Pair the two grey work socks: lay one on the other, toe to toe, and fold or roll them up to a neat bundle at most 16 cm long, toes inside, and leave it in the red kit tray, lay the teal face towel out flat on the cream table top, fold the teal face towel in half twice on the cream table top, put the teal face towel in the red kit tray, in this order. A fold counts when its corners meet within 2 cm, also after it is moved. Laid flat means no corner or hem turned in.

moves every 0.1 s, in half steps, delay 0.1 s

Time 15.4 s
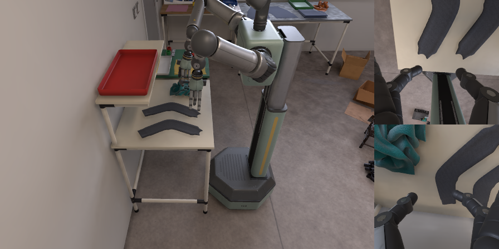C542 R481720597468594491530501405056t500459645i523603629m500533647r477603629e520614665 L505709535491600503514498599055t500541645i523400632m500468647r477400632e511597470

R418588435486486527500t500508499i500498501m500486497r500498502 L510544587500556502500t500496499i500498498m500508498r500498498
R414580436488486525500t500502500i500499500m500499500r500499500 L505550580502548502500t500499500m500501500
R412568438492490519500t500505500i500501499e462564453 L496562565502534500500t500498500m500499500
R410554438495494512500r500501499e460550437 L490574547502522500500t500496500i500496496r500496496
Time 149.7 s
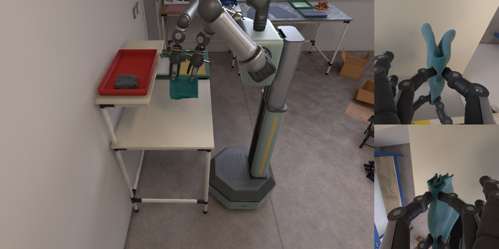C542 R475695560484590460497540592004t500486644i523578645m500507645r477577645e514615656 L502695559473595487500486401004t500517643i523422645m500496646r477422645e519581509

R504616504488498499500 L506614501490498499500e461570580
R503606506488498501500m500469480 L505604506490498501500e471572579
R503594514490500501500 L503594516492498501500e468586565
R504580526494500501500 L504582526494498501500e466594549
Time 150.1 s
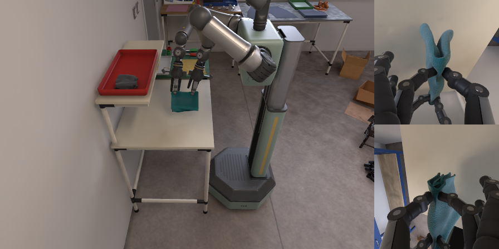C542 R476719562485587453496547588003t500486644i523578645m500507645r477577645e513632661 L503719561473594479502479402004t500517643i523422645m500496646r477422645e511598526

R504566540 L506568540500500500500t500479490e469592535
R503556552504502500500 L505556550504502500500e479578530
R503546560510502501500 L505546560510504499500e486562523
R504540564514502501500 L506540566516506501500e485562511
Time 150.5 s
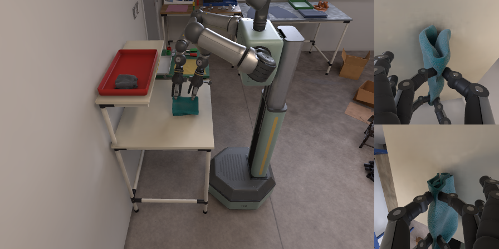C542 R476732573484588455497545589003t500486644i523578645m500507645r477577645e517638667 L503732572474595481501481402004t500517643i523422645m500496646r477422645e507615533

R506536568520504500500 L508538568522506500500e482560498
R504536568526504500500 L506536568526508500500e479568488
R502536566532506499500 L506538566530510499500e473582472
R502538564538506499500 L506540564534510499500e475578464
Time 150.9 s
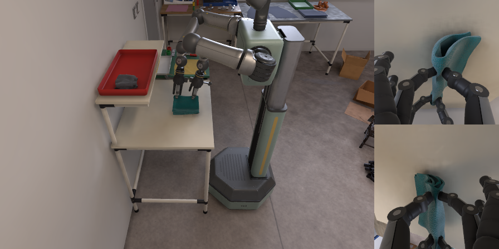C542 R477741589483595472500528596004t500486644i523578645m500508645r477577645e517638668 L505741587474596500496498400004t500517643i523422645m500495646r477422645e502630531

R503540560540506498500 L504540562538510499500e479562464
R503538556540506498500 L505538558538510499500
R504532548536506499500m500468479 L506532548532510499500
R503524538530506499500 L505526538526508500500t500480491
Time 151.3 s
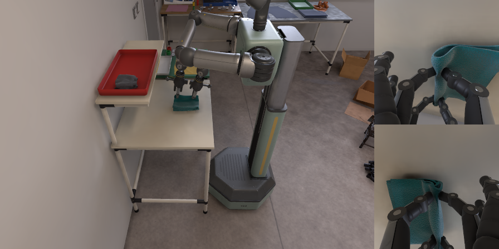C542 R478750602484599500504500600003t500487643i523578645m500508646r477577645e511637658 L505750600475594525489523403004t500516643i523422645m500495647r477422645e499642525

R502516524520504500500 L504516526520506500500
R501508514512502501500 L503508516514504501500
R503502506506500499500
hold
